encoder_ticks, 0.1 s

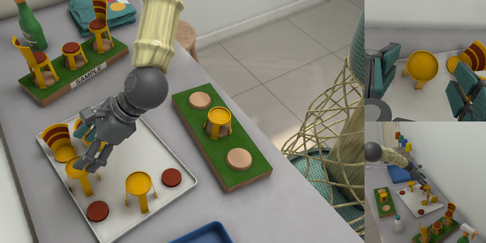R joints 116 14 40 89 68 48 103, 955 -71 151, 64 -16 -75, -23 -97 1, 76. Torso joints 741. Base. Camera 942 433 797, -27 -58 -77, -91 41 0
3363,2204,2503,3060,2824,2589,3215,76,741,0,0,2048

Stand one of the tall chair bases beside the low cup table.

3341,2200,2500,3033,2817,2577,3209,76,741,0,0,2048
